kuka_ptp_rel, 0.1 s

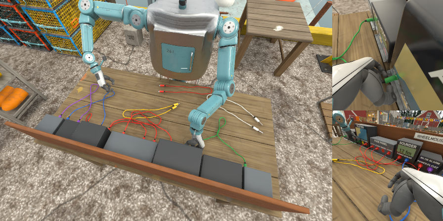R joints 26 99 -57 108 142 -30 -32, 338 -385 906, -23 48 -85, 96 24 -13, 15, tips 18 26 107, 17 68 108, 7 43 74. L joints 46 15 -34 77 15 -87 136, 622 185 861, 50 -47 -73, 3 -83 56, 15, tips 16 -26 107, 17 -68 108, 7 -44 68. Torso joints 326. Base. Camera 865 145 1672, -49 -16 -86, -26 96 -3

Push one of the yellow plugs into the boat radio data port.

R: PTP_REL {A1 2.21, A2 0.06, A3 -4.29, A4 -1.85, A5 5.32, A6 -1.77, A7 -10.75}
R: GRIP(15.1)
L: PTP_REL {A1 -0.92, A2 1.04, A3 0.47, A4 4.39, A5 0.47, A6 -2.78, A7 0.08}
L: GRIP(14.8)
L: SET_middle({middle_x 0.0, middle_y 1.0, middle_z 1.0})
